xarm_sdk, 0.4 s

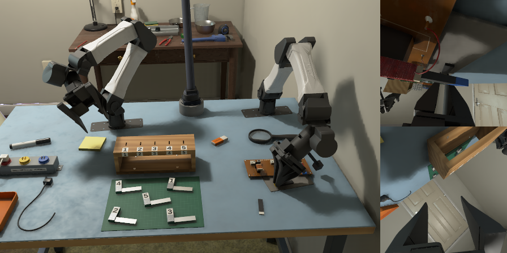R 271 -348 136, 89 33 -31, -16 87 46, 75. L 508 181 16, 8 -71 -70, 99 11 1, 12. Camera 1311 -197 729, -85 12 -52, 15 99 -1
right.set_servo_cartesian([270.5, -347.7, 136.2, 123.6, 56.3, 139.1])
right.set_gripper_position(850)
left.set_servo_cartesian([508.1, 180.8, 16.0, 179.6, 45.3, 96.2])
left.set_gripper_position(137)

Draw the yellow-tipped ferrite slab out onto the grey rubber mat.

left.set_servo_cartesian([508.0, 180.8, 15.9, 179.6, 45.8, 96.4])
left.set_gripper_position(307)
